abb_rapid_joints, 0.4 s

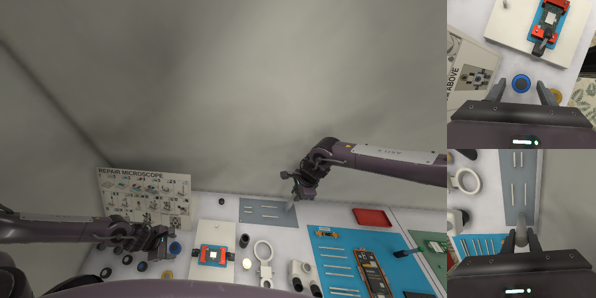R joints 92 46 -124 92 -58 0 -138, 481 -274 188, 0 0 -100, 100 7 0, 25. L joints 59 68 -125 110 -14 -14 -141, 270 230 63, 10 -33 -94, -96 -27 0, 66. Torso joints 946. Base. Head 5 48. Camera 136 5 836, 67 6 -74, 9 -100 0
T_ROB_R: MoveAbsJ [92.3,46.2,-123.5,92.2,-58.0,-0.2,-138.3], vmax, fine, tool0;
T_ROB_R: g_MoveTo 24.8;
T_ROB_L: MoveAbsJ [59.0,67.7,-125.2,109.7,-14.4,-13.9,-141.1], vmax, fine, tool0;
T_ROB_L: g_MoveTo 65.8;
Set_torso [946.4];
Set_base [0.0,0.0,0.0];
Set_head [5.0,47.6];

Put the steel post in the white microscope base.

T_ROB_R: MoveAbsJ [93.7,36.2,-121.9,101.0,-59.8,-2.8,-137.8], vmax, fine, tool0;
T_ROB_R: g_MoveTo 19.8;
T_ROB_L: MoveAbsJ [60.7,73.7,-120.1,116.3,-21.3,-23.2,-115.1], vmax, fine, tool0;
Set_base [0.0,-0.1,0.0];
